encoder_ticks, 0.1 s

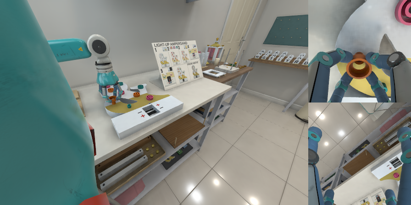R joints 99 16 -53 88 98 -109 5, 351 48 383, 0 0 -100, 0 100 0, 126, tips 0 -73 123, 72 0 123, 0 72 123, -72 0 123. L joints -23 58 13 121 -121 94 56, 233 510 66, 0 1 -100, 73 68 1, 30, tips 0 21 123, 22 0 122, 0 -23 122, -22 0 122. Torso joints 527. Base. Head 52 34. Camera 131 69 319, 51 65 -57, 78 -62 0
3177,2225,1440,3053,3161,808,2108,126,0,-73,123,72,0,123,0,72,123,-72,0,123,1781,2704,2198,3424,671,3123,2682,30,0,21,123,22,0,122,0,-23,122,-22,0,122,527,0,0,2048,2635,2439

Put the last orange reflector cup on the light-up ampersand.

3177,2225,1440,3053,3161,808,2108,126,0,-73,123,72,0,123,0,72,123,-72,0,123,1786,2691,2170,3400,645,3097,2670,16,0,13,120,11,0,118,1,-10,117,-11,0,118,527,0,0,2048,2633,2437
